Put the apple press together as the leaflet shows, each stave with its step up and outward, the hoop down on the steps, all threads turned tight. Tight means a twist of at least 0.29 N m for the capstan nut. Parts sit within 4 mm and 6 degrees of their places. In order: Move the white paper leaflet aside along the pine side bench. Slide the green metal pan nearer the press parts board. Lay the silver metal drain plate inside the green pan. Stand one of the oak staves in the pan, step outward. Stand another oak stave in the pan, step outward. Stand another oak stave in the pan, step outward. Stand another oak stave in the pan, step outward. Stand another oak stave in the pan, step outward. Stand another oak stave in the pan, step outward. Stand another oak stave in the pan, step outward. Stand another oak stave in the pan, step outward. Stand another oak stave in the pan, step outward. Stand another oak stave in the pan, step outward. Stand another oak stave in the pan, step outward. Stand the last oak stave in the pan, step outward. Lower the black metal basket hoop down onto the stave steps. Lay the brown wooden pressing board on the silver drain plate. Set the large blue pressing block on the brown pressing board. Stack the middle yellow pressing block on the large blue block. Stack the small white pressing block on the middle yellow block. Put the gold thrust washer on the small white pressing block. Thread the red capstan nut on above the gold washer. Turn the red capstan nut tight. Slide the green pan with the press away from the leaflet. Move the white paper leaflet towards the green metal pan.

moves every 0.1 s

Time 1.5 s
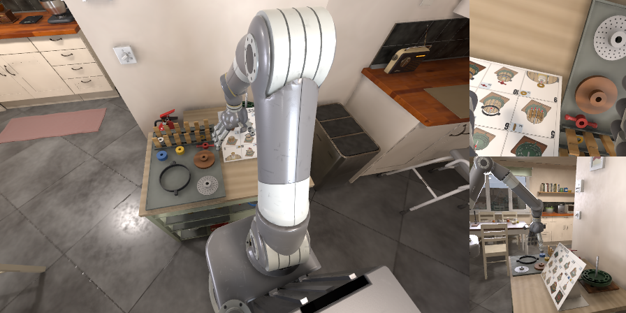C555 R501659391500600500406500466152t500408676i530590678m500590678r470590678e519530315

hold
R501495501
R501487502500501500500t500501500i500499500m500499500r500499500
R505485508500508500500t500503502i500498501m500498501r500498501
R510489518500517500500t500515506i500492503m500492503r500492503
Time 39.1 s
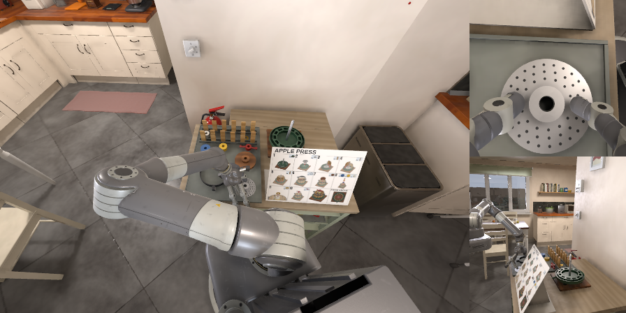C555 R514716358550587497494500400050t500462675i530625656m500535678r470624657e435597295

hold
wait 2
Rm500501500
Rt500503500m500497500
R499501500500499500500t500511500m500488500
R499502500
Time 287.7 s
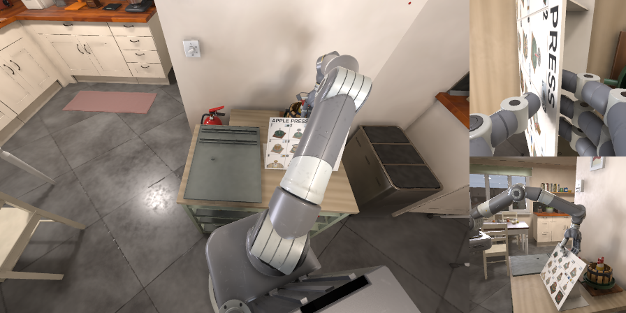C555 R598665421499598479507521597019t500477676i530519679m500520679r470520678e567568347

hold
R500499500t500498500i500503500m500502500r500502500
R500493502r500502500
R500485505t500497500i500503500m500503500r500504500
R500475509t500496500i500504500m500504500r500505500
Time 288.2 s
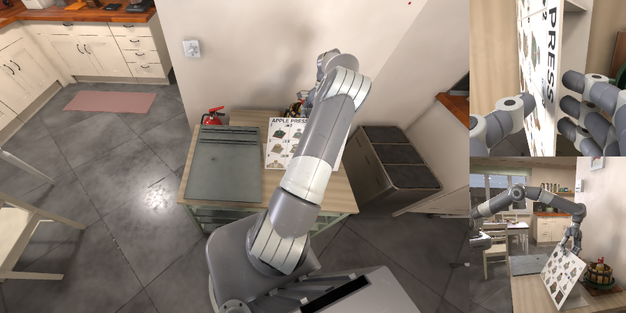C555 R598661422499598479507521598027t500474676i530524678m500524678r470524678e566568347

R501466511r500504500
R500459506502500500500t500494500i500506500m500506500r500506500
R500458497504500500500t500497500i500503500m500503500r500503500
R502464482505500500500t500492500i500508500m500508500r500508500e501465471
R503473468505500500500t500497500i500503500m500503500r500503500
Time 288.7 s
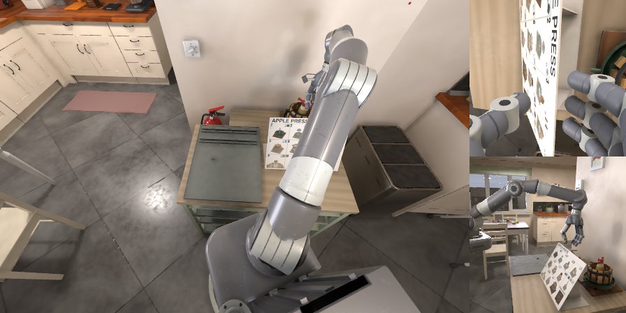C555 R599641422500599484507516599039t500468676i530531678m500531679r470531678e565559341

R504483457505500500500t500491500i500509500m500509500r500509500
R503490451505500500500t500499500i500501500m500500499r500501500
R504494446504500500500t500491500i500508500m500508500r500508500
R506494442504500500500t500499500i500501500m500501500r500500499
R505494442504500500500t500491500i500509500m500509500r500508500
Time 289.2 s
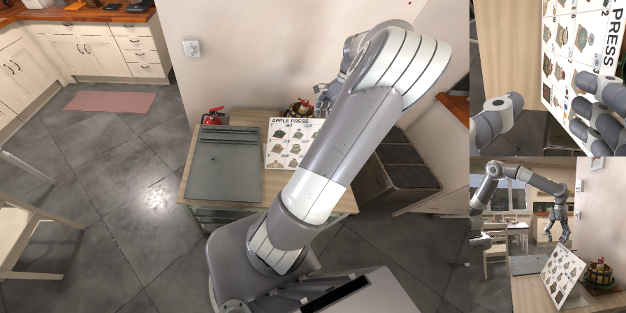C555 R601635395500600494507506600055t500460676i530539678m500538678r470539678e560536314

R504494446504500500500t500499500i500501500m500501500r500501500
R503496459503500500500t500491500i500508500m500509500r500509500
R503498474t500492500i500506500r500507500
R502499487500500501500
hold
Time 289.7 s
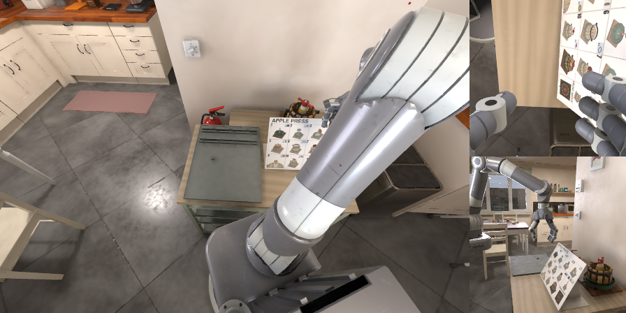C555 R603633376500600500506500600072t500451676i530546678m500547678r470547678e553527299

hold
Ri500501500
R500500500
hold
hold
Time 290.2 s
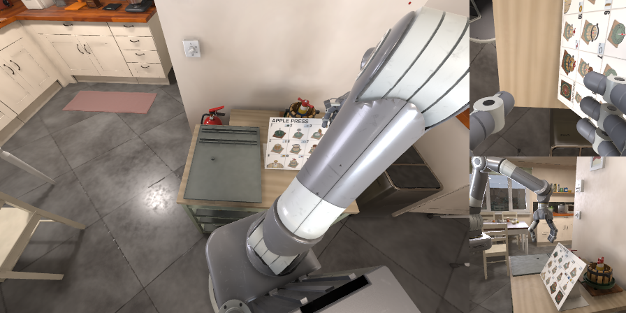C555 R603633375500600500506500600074t500450676i530548678m500548678r470548678e553527299

hold
hold
hold
hold
hold
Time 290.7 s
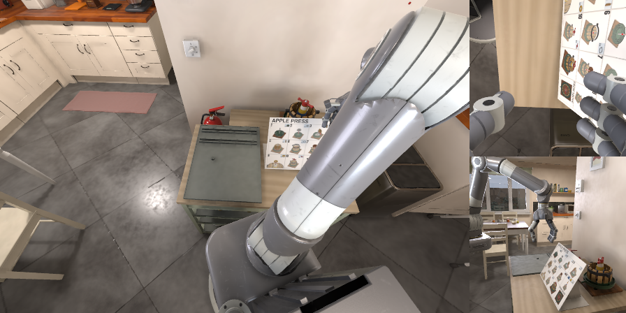C555 R603633375500600499506501600074t500450676i530548678m500548678r470548678e553527299

done
